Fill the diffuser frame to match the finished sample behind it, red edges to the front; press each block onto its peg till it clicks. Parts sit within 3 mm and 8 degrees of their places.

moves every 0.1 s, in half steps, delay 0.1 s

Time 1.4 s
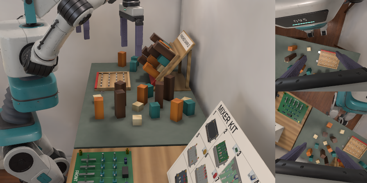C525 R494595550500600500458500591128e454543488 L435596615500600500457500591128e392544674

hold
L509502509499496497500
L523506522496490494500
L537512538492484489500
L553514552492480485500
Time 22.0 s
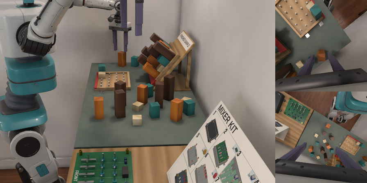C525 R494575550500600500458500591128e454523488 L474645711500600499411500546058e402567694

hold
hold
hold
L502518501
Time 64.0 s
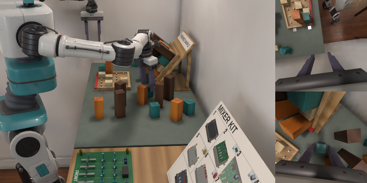C525 R514660603510599507557500418058e487590527 L432631716500600500400500493058e358561706

R500500500
hold
R500500500500500500460
R500500500500500500460
R500500500500500500460
hold
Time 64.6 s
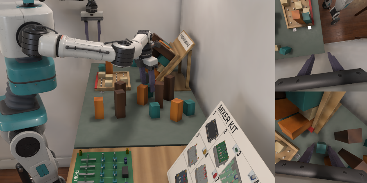C525 R514660603510599507557500418049e487590526 L432631716500600500400500493058e358561706

R500500500500500500461
hold
R497498501
R488484507500504500500
R472470518500510500500
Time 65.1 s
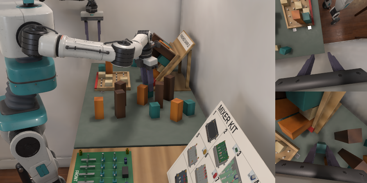C525 R514660603510599507557500418037e487590526 L432631716500600500400500493058e358561706

R451464530498518499500
R435468540498526499500
R422474547500530500500
R416476551501532503500
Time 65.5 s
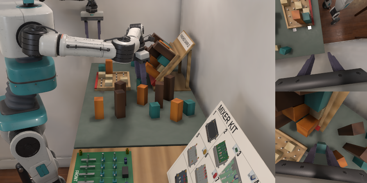C525 R502653611512599505543499410037e486588534 L432631716500600500400500493058e358561706

R414478550499532502500
R414480550499532502500
R421484545500528500500
R433486539502524501500
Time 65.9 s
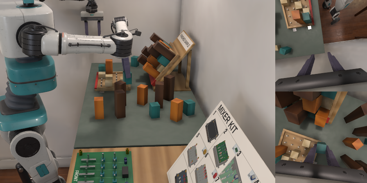C525 R483648621512599502520500402037e483586547 L432631716500600500400500493058e358561706

R451490530502520501500
R466494521499514502500
R483498512
R496500503500502500500
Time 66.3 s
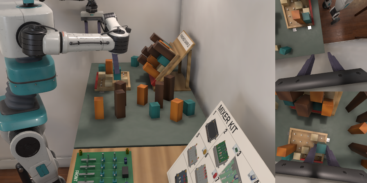C525 R474647627512599501508500400037e480586553 L432631716500600500400500493058e358561706

R501500498
hold
R500502500
R500508500
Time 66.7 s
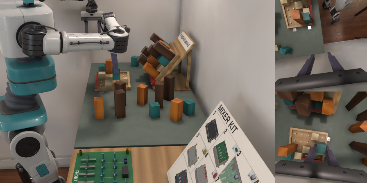C525 R473646627512599501507500400037e480586554 L432631716500600500400500493058e358561706

R501518498
R501530498
R500536500
R500532500
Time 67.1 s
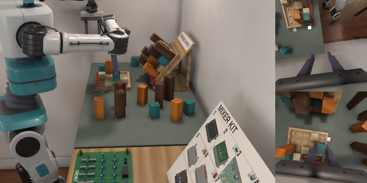C525 R473650627512599500507500400037e480588553 L432631716500600500400500493058e358561706

R500528500
R500532500
R500534500
R500524500
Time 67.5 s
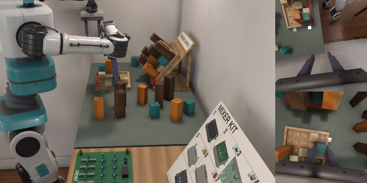C525 R473657627512599501507500400037e480592553 L432631716500600500400500493058e358561706

R500522500500500500500
R500510500
R500500500
R500498500
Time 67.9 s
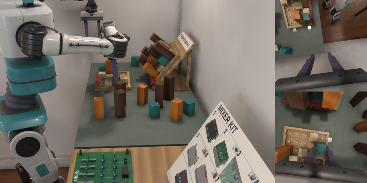C525 R473657627512599501507500400037e480592553 L432631716500600500400500493058e358561706

hold
hold
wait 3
R500498500500500500521
hold
